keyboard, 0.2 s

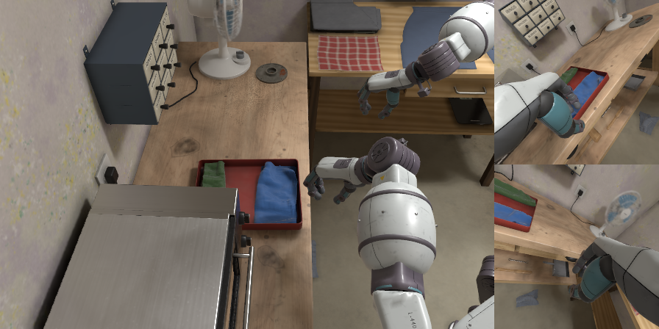R 360 919 1051, -7 100 5, -87 -8 49, 29, tips 21 33 153, 30 82 155, 6 82 155. L 177 914 721, -7 100 3, 87 8 -48, 28, tips 21 -34 153, 30 -82 155, 6 -82 154. Base. Camera 1855, -3 74 67, 100 4 0

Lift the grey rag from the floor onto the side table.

R> a3 f28 w2 k1 q2 x1 L> d16 f21 w16 k1 q2
